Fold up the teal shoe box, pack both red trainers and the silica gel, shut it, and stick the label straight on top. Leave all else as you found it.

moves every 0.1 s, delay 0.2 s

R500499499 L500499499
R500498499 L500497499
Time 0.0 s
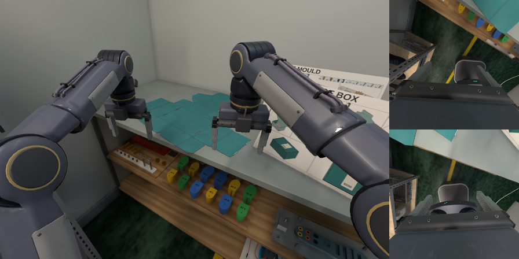C534 R527579342500600500599500485110e555543272 L447587368500600500599500486110e435547293 E509533

R500494499e500494501 L501493499e500494501
R501488499e500487500 L501488499e500487500
R501481499e500481500 L500482499e500481500
R500477499e500479501 L500477498e501479501
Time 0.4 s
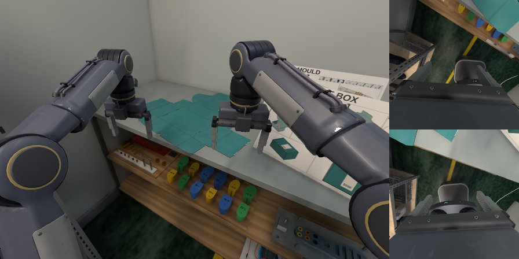C534 R527579342500600500599500485110e555543272 L447587368500600500599500486110e435547293 E509533

R500472499e499479502 L501472499e501478502
R501473499e499479502 L501472499e501479502
R501476499e499479501 L500476499e501479502
R500479498e500479500 L500478499e501479501
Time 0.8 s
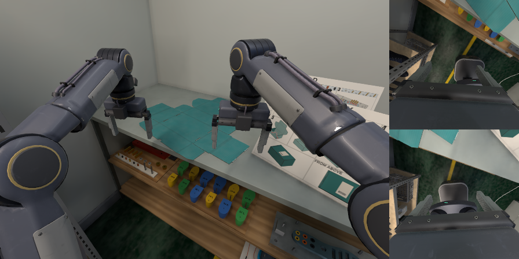C534 R527578342500600500599500486110e555543273 L447586368500600500599500486110e436548293 E509533

R500478498e500478500 L501478499e500479501
R501477499e500478501 L501477499e500479501
R501477499e500479501 L500478499e500479501
R500477499e500479501 L500477499e501479501
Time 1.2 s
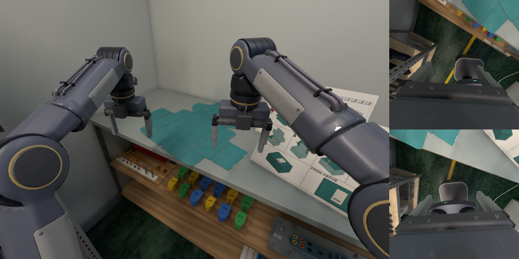C534 R527578342500600500599500486110e555543273 L447586368500600500599500486110e436548293 E509533

R500479499e499479501 L501478498e501479501
R501479499e500479500 L501478499e500479501
R501478499e500478500 L500478499e500479501
R500478499e500478500 L500478499e500478501
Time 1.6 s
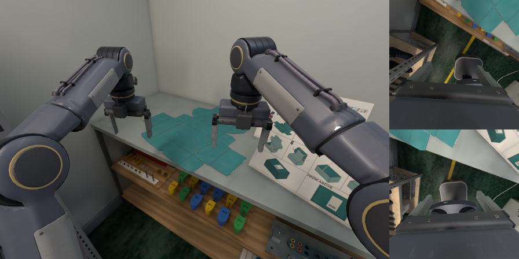C534 R527578342500600500599500486110e555544273 L447586368500600500599500486110e436549293 E509533

R500478499e500478501 L501478498e500478500
R500478498e500478501 L501477498e500478501
R501479498e500478500 L500479499e500479500
R501483498e501477499 L500483499e499478500
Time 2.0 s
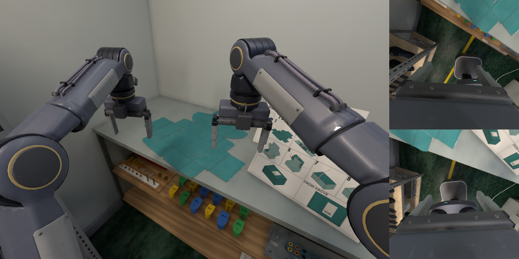C534 R527578342500600500599500485110e555543273 L447586368500600500599500486110e436548293 E509533

R500491499e501486499 L500491499e500486500
hold
hold
hold
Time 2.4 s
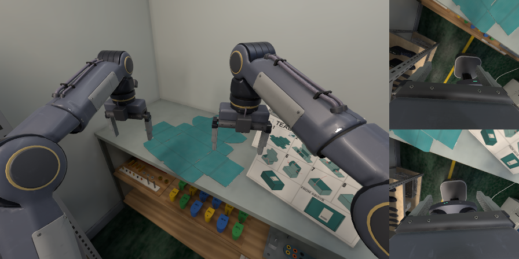C533 R527580342500600500599500485110e555543272 L446588368500600500599500486110e435547293 E509533

hold
hold
B503503497
B508510490
B515518481
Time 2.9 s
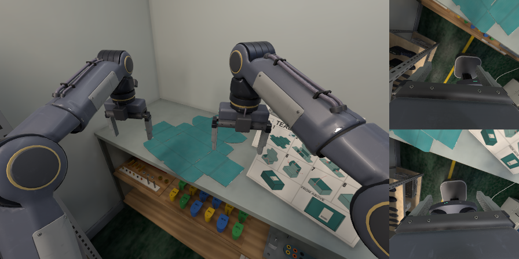C534 R527579342500600500599500485110e555543272 L447587368500600500599500486110e435547293 E509533

B522526472
R499499500 B529533464
B535540457
B539544453
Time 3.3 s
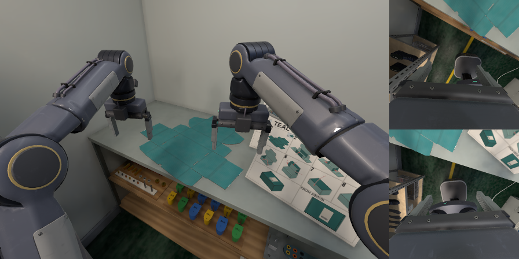C533 R527579342500600500599500486110e554543274 L446587368500600500599500486110e434548296 E509533

B543549447
B545550445
B547552443
B547552443
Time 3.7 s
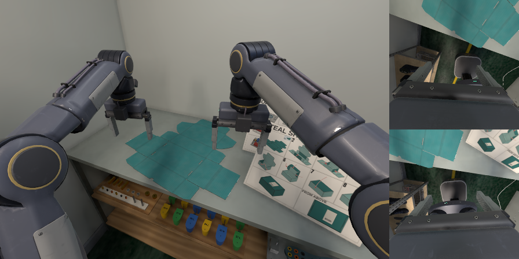C533 R527579342500600500599500485110e555543273 L447587368500600500599500486110e436548293 E509533

B547552443
B543548448
B540545451
B534538458
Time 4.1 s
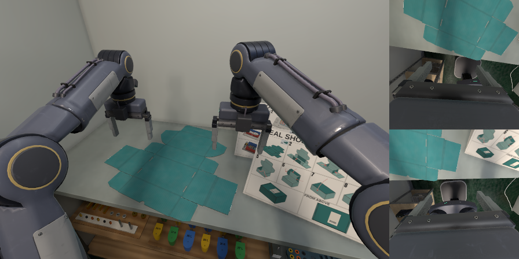C534 R527579342500600500599500485110e554543274 L447587368500600500599500486110e435547297 E509533

B529533463
B523527471
B517520479
B509511489
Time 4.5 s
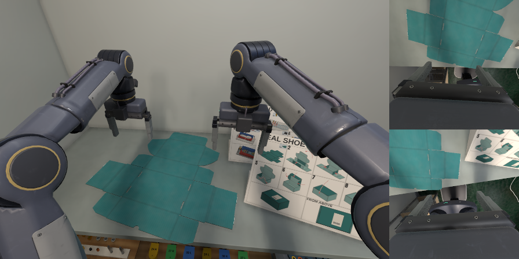C534 R527579342500600500599500485110e555543272 L447587368500600500599500486110e435547294 E509533

hold
hold
hold
hold
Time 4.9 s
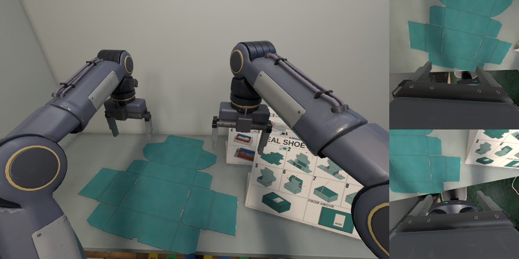C534 R527579341500600500599500485110e556543271 L447587367500600500599500486110e436547292 E509533

hold
hold
hold
E501501
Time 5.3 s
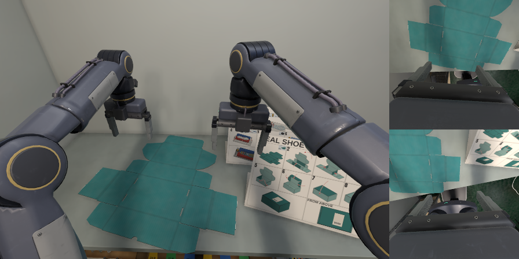C534 R527579342500600500599500485110e555543272 L446587368500600500599500486110e435547292 E509533

E513515
E532539
E551562
E555567
E541550
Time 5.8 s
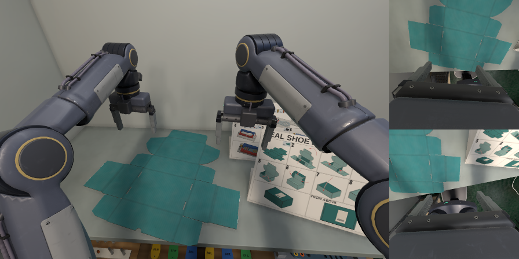C538 R535577340500600500598500479110e558541269 L456585372500600500598500479110e440545297 E513538

hold
hold
hold
hold
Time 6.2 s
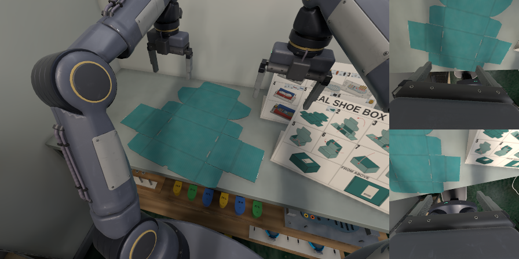C550 R553573335500600500593500463110e564537260 L481581379500600500593500463110e453541308 E522550

hold
hold
R493511505501500500500 L495505499502508500500
R485523513502501499500 L489511498503517501500
R476536520503502498500 L482517498504525502500
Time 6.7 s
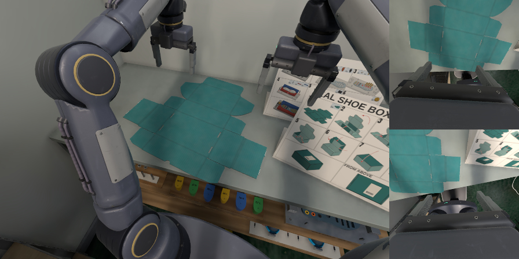C550 R553574336500600500593500462110e564537261 L481582379500600501591500459110e452541308 E523550

R470543525505502498500 L479521498505529502500
R467549528505502498500 L477523498506532502500
R468549528505502498500 L478522498507533502500
R468549528505502498500 L479522498506533502500
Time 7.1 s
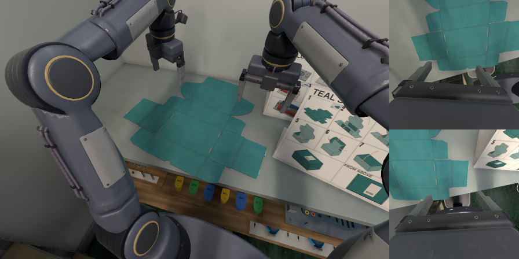C550 R540594347504600506591499459110e559539267 L472592379499600509563508423110e445539301 E523550

R468550529506502498500 L479522498506533502500
R468549529506502498500 L479522498506533502500
R467549529505502498500 L479522497506533502500
R467549529505502498500 L479522496506533502500
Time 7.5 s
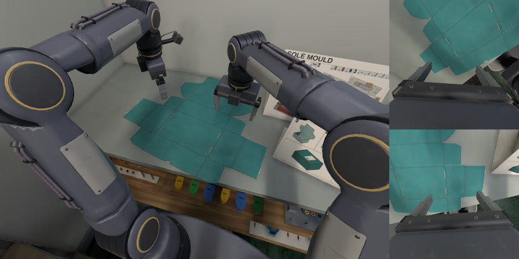C551 R528613358507599512590499457110e550545277 L464600379502599516526515405110e439538294 E523550

R468550529506502498500 L480524494506533502500
R469548528506502498500 L481528487506532502500
R472549526505502498500 L483533476506531502500
R480547518504502499500 L488536463505525502500
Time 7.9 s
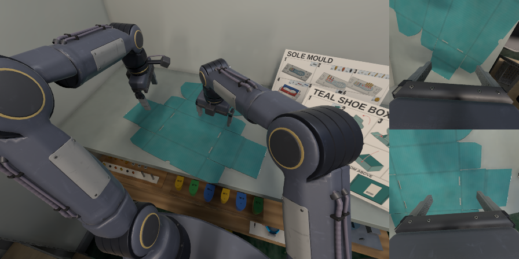C551 R514634370510598518589499454110e537556289 L456611376509597522480523405110e436537288 E523550

R490542509 L495536453503517501500
R497534503 L500536446502509501500
R500525500 L503533445
R501518499 L505532444500501500500
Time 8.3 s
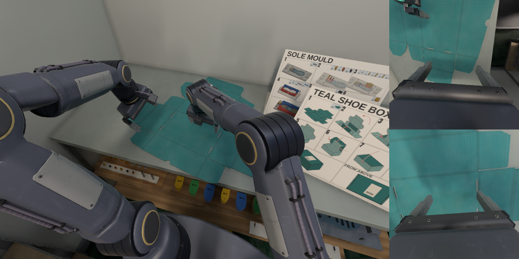C551 R509653375512597521588500452110e531566295 L453628356513596525455528415110e434535274 E523550

R501514499 L505531447
R500508499 L504531460
R500504499 L503530475
L502532488
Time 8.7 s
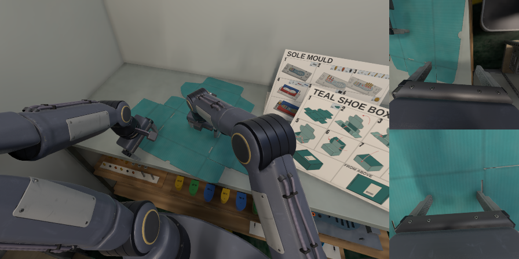C550 R509657376512597522588500452110e530568297 L455640339513596525454529416110e434535264 E523550

L501532496
L501529499
L501525500
L501515499
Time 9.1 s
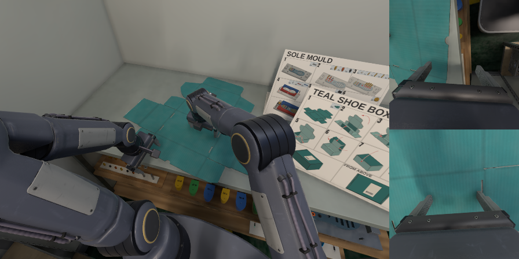C550 R509657376512597521588500452110e530568297 L455653336513596524454528415110e434535275 E523550

hold
hold
hold
hold
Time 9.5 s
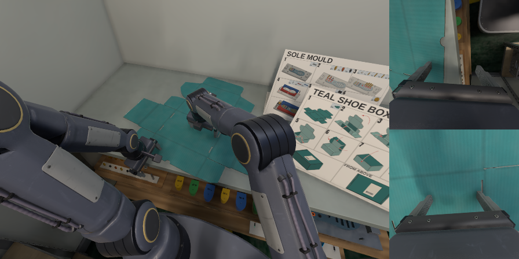C550 R509657376512597521588500452110e530568297 L455657336513596524454528415110e434536280 E523550

hold
hold
L501498499
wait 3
R500505499
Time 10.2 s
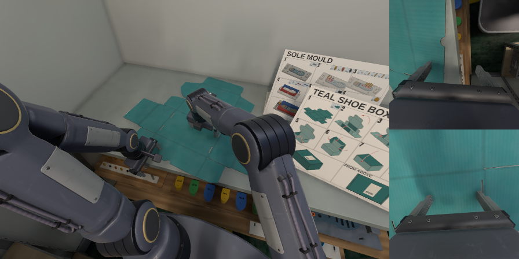C550 R509657376512597521588500452110e530568297 L455657336513596525454528415110e434536280 E523550

R500507498
R496507491
R491507483
R487507474
R486507470
R489507470 L500499499
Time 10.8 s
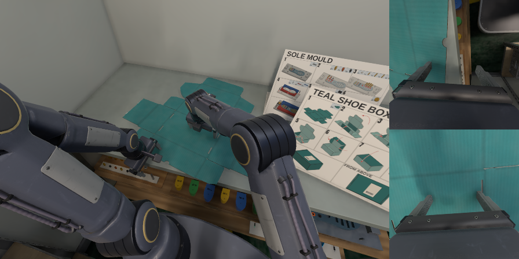C550 R506657372512597522588500452110e528565294 L455657336513596524454528415110e434536279 E523550

R493507470
R504507472
R514507475
R520507480
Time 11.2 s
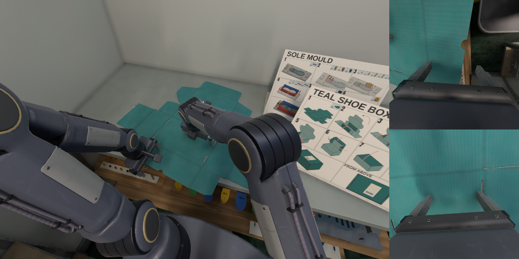C550 R503657360512597523588500453110e527559288 L455657336513596524454528415110e435536280 E523550

R519507484
R513507490
hold
hold
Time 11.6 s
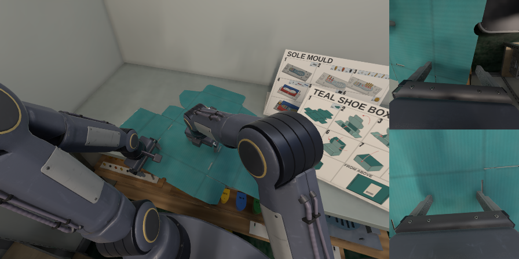C550 R509657355512597522588500453110e530555285 L455657336513596524454528415110e435536280 E523550

hold
R504506497 L502503504
L503507509
R504505497 L504506511
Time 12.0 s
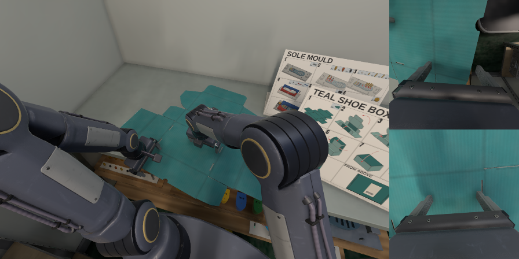C550 R509657355512597522588500453109e530555285 L455658336513596525455528415110e435536281 E523550

L505501509
L504498505
L502496501
L501492501
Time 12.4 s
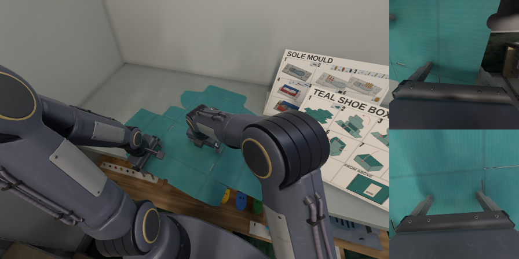C550 R509657355512597522588500453110e531554285 L457659340513596524454528415110e435537286 E523550

L501487501
L502481502
L504477504500500500500
L506473509
